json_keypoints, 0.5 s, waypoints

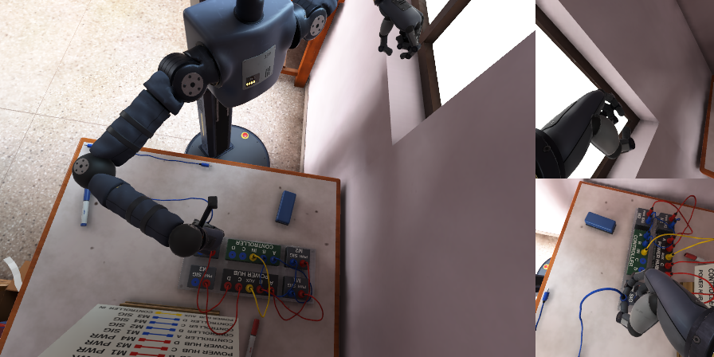R 383 -389 176, -59 2 -81, 73 45 -52, 2, tips 18 35 106, 21 59 108, 7 45 62, -10 43 55, -22 42 51. L 387 212 537, 50 0 -87, -87 0 -50, 12, tips 17 -28 106, 17 -66 108, 6 -43 74, -10 -40 66, -21 -39 60. Base. Camera 552 -450 1044, -19 34 -92, 62 77 16
{"right": {"points": [453.5, -391.2, 272.9, 374.7, -393.6, 181.7, 390.8, -383.5, 170.2], "thumb": [17.9, 34.7, 105.9], "index": [21.0, 58.5, 108.1], "middle": [6.7, 45.3, 61.8], "ring": [-10.1, 43.5, 55.3], "little": [-22.0, 41.8, 50.7]}, "left": {"points": [326.9, 212.3, 641.1, 372.8, 212.1, 529.1, 400.6, 212.2, 545.1], "thumb": [17.1, -27.8, 106.0], "index": [17.3, -66.3, 108.1], "middle": [6.1, -43.4, 74.5], "ring": [-10.0, -40.3, 66.2], "little": [-21.5, -39.2, 59.6]}, "base": [0.0, 0.0, 0.000]}

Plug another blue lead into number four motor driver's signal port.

{"right": {"points": [457.8, -472.8, 245.3, 392.1, -418.0, 160.6, 409.7, -413.4, 152.3], "thumb": [18.8, 40.5, 103.4], "index": [20.2, 50.8, 103.2], "middle": [6.7, 45.3, 62.7], "ring": [-10.2, 43.7, 55.1], "little": [-21.2, 41.0, 51.4]}, "left": {"points": [326.5, 212.3, 641.1, 372.5, 212.2, 529.1, 400.4, 212.3, 545.2], "thumb": [17.1, -27.7, 106.1], "index": [17.0, -66.3, 108.1], "middle": [6.0, -43.1, 74.4], "ring": [-10.1, -40.2, 66.6], "little": [-21.0, -39.0, 60.3]}}
